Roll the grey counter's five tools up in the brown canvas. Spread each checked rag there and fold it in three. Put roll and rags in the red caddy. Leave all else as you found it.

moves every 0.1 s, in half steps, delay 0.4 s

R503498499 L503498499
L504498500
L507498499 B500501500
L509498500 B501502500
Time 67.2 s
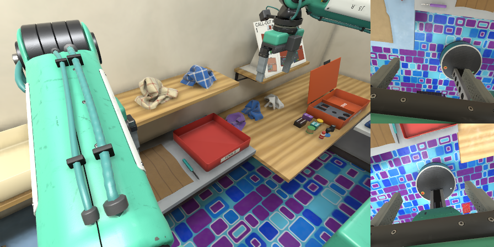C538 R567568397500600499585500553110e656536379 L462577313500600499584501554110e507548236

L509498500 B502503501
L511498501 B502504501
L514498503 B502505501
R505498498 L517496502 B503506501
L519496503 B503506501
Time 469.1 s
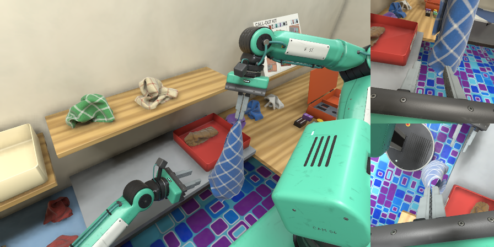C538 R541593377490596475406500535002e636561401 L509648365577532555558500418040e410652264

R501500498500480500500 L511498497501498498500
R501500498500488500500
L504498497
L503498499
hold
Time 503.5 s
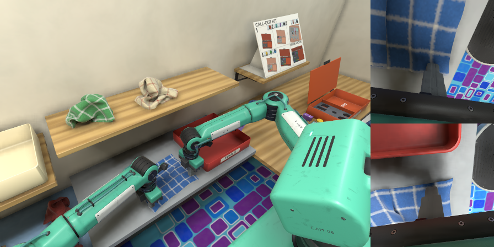C538 R506689399500600500566500424000e592615427 L466690362500600500566500425000e411632287

R499510502 L500502500
R500508500 L500500500
hold
hold
hold
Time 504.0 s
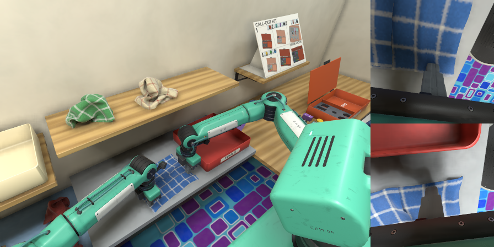C538 R503690402500600500566500425000e590615427 L464690363500600500566500425000e411632287

R501500498
L503500499
L503502499
R500500500 L501502498
R500502500
R503502499
R506502494 L504502497
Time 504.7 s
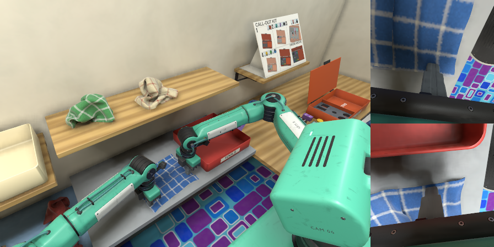C538 R503691402500600500566500425000e590616427 L464691364500600500566500425000e411632287

R511502488 L506502492501502498500
R516502483499502502500 L508502489501504498500
R517502482499504502500 L509502487500504500500
R517502482500504500500 L509502487
R517500482 L509502487498502499500
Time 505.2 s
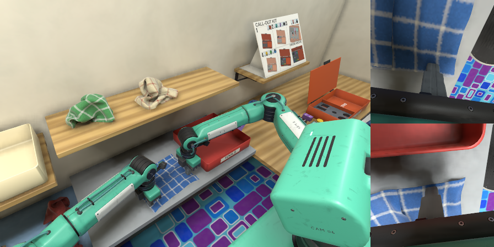C538 R503692402500600500566500425000e590616427 L464691364500600500566500425000e411632287

R517500482500502500500 L509502487498504499500
R517502482500504500500 L511502488500504500500
R515500481 L511502488
R516500479500502500500 L509502487500502500500
R517502482500502500500 L508502489500504500500
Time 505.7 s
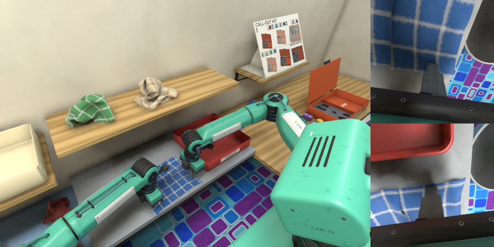C538 R507691397499600501563501423000e593616427 L467691360500600500563500422000e411632286

R517500482498504499500 L509502487
R517500482 L511502488498502499500
R515502481500502500500 L511502488498504499500
R515500481500502500500 L511502488
R517500482500504500500 L509502487500502500500
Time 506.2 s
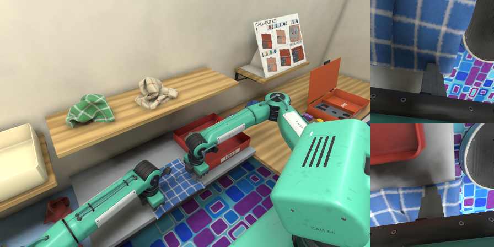C538 R511691392499600501562501421000e594616428 L469691358500600501561501421000e411632285

R512500486 L507500490500502500500
R506500492 L506502494
hold
hold
hold
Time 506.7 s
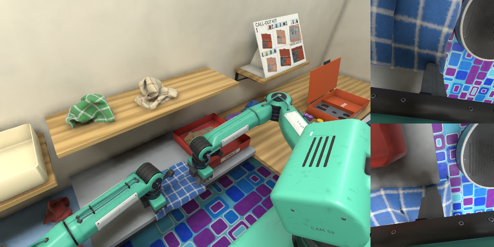C538 R515691387499600500559501419000e596616428 L471691355500600501559500419000e410633284

hold
hold
hold
L501500498
R503498499 L502498496
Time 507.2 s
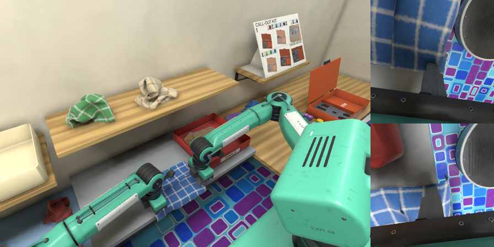C538 R515691387500600500559501419000e596616428 L471691355500600501559500419000e410633284

R503494499 L502494496
R504490497503500504530 L502490496502500501530
R506488494506500506500 L504486493504500505500
R507486490508500506500 L507486488510500507500
R510488485511500508500 L510488485513500509500
R511490483515500510500 L511488483514500512500
R512492486515500510500 L510490485512500511500
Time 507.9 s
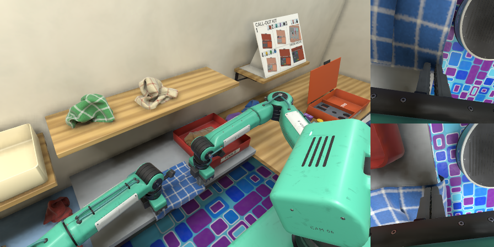C538 R516690387498600502559503419012e597616428 L471689354500600501559501419019e410632284

R511492488513500509500 L509492487511500508500
R506496492508500506500 L507496490508500506500
R503498495 L505498496504500505500
L503498499
hold
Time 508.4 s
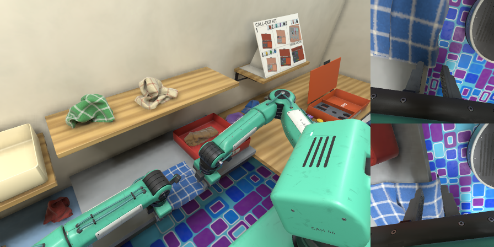C538 R518688383490599514558517421030e598613428 L474686351490599513558516420030e410631282

hold
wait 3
R499498502 L499498502 B498500500
R497498505 L497498505 B496500500
R496498507502500501500 L496498507 B495500500
R494498511 L493498510 B493500500
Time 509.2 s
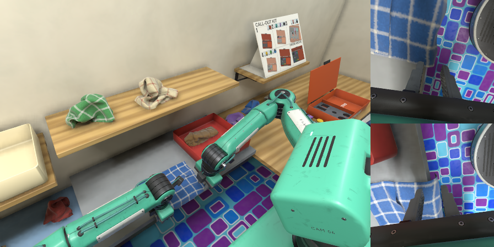C538 R519687383488598516558520421030e598612428 L474686350488598516558520421030e410630282

R491500513 L491500513 B491500500
R490498515 L490498515 B490500500
R489498517e496494498 L489498517 B488500500
R485498519 L485498519 B487500500
R484498521 L484498521 B486500500
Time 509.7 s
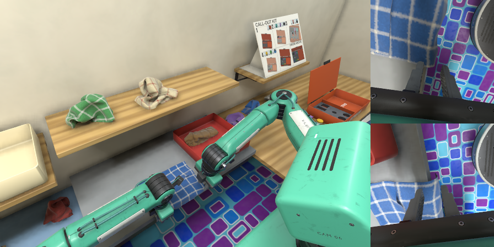C538 R519687383487598516558521421030e600613425 L474686350488598516558520421030e412630279

R483498523 L485498524 B486500500
R483498523 L485500524e500496504 B485500500
R482498525 L483498523e502496505 B484500500
R483498523 L483498523e500500504 B484500499
R483498523 L482498525e501498507 B484500499
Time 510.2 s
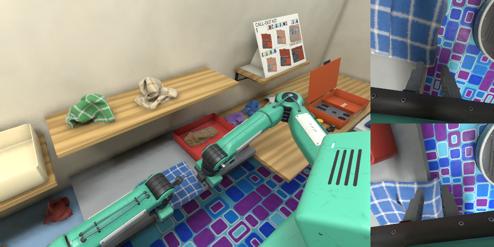C538 R519687383488598516558521421030e603612420 L474686350488598516558520421030e415630276

R484498526 L482498525 B484500500
R485498524 L483498523 B485500500
R484498521 L486498522 B486500500
R485498519 L487498520 B487500500
R488498519 L486498518 B488500500
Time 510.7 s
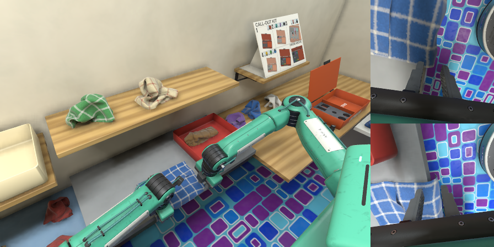C538 R519687383488598516558520421030e608612412 L474686350488598516558520421030e422629270

R489498517 L489498517 B489500500
R490498515 L490498515 B490500500
R493498512 L492500511 B491500500
R495498509 L494500508 B493500500
R494498506 L497498505 B495500500
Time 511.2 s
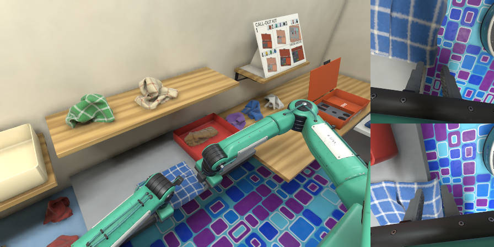C538 R519687383487598516558521421030e610613406 L474686350488598516558520421030e427629266

L498498504
L499498502
hold
hold
R503498499
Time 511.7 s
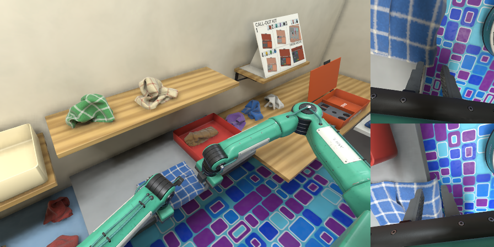C538 R519687383487598516558521421030e612613403 L475686350488598516558520421030e429630264

hold
hold
hold
R500498500500500500470 L499498502500500500470
R497498505498500499500 L497498505498500499500
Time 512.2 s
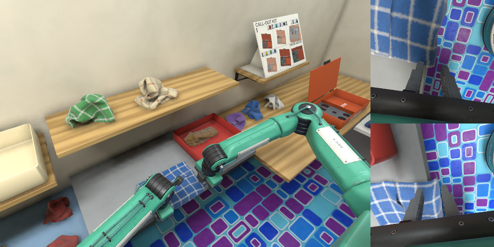C538 R519687383487598516558521421030e612613403 L474686350488598516557520421030e429630264

R492498511496500498500 L493498512496500498500
R485496519496500495500 L487496520497500496500
R479496527494500494500 L481496528496500495500
R474496532493500496500 L478496533494500494500
R475496534491500495500 L476496537492500494500
R474496536492500494500 L476496537492500494500
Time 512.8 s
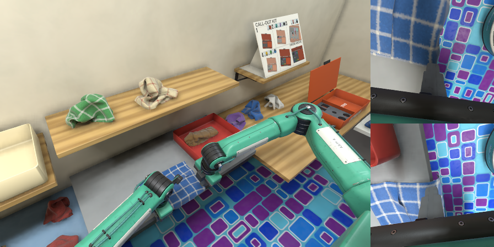C538 R518687384488598515558519421000e611614403 L473686352488598515558519420000e429630265

R475496534494500494500 L477496535494500494500
R477498531494500494500 L478498533495498497500
R481500528496500495500 L481500528495500497500
R482502526496500498500 L482502526496500495500
R482502525496500498500 L482502525497500496500e514500525
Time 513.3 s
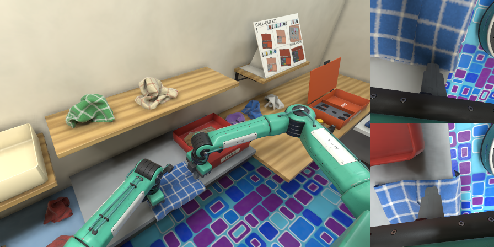C538 R510687395495600507559509420000e603616402 L466685363495600507558509419000e433630273

R483504523495500497500 L483502523496500498500e514494525
R484504521496500498500 L486504522e514498525
R487506520499500497500 L487506520498500499500e513506523
R490504515499500497500 L489504517498500499500e513510518
R494506508 L493506510e510510515
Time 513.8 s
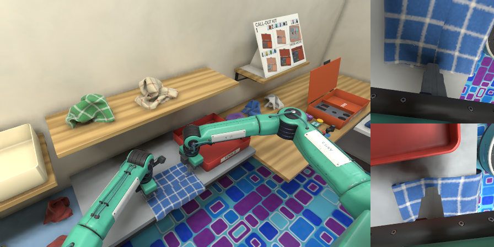C538 R504687403498600502559503419000e596618400 L460686371499600502559503419000e436629280

R497506505 L496506503e506506510
R499508502 L499506502500500500500e505508507
Le504504505
hold
L501500498
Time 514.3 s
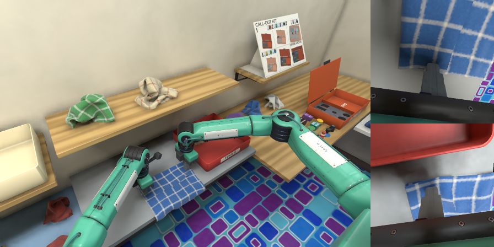C538 R501689407500600500559500419000e592619399 L457688375500600500559500419000e438631283

L501500498
hold
hold
hold
R501500498
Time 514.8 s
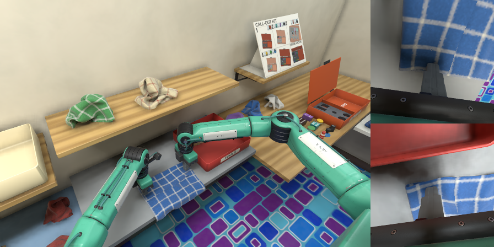C538 R500690407500600500559500419000e592620399 L457689376500600500559500419000e438631284

L501500498
R503500499
R503500499 L501502498
hold
R501500498 L503500499
R498500504 L499500502
R494502508 L498502504
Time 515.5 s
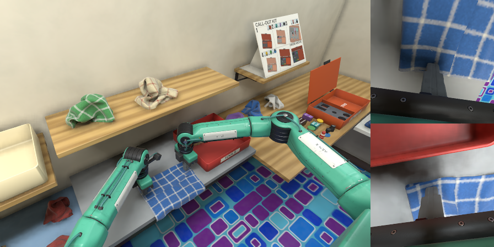C538 R500691408500600500559500419000e592620399 L456690375500600500559500419000e438631284

R494500508 L497502505
R495500509 L497502505
R494500511 L497502505
R493500510 L495502504
R493500510 L495502504
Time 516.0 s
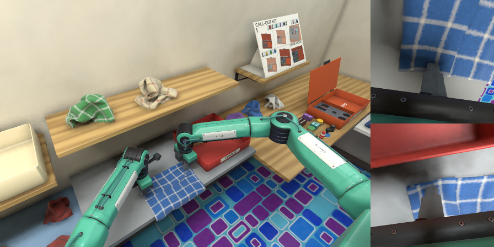C538 R500691409500600500559500419000e591621399 L456690376500600500559500419000e439632284

R494500508 L495500504
R497500505
L500502500
hold
hold
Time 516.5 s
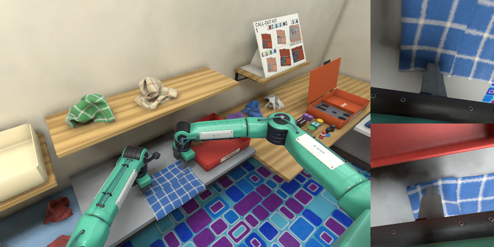C538 R498691411500600500559500419000e588621398 L455690378500600500559500419000e440632285

R499500502 L500502500
R497500505 L500500500
R496500507 L499500502
R494500506 L499502502
R495500504 L499502502
L500500500
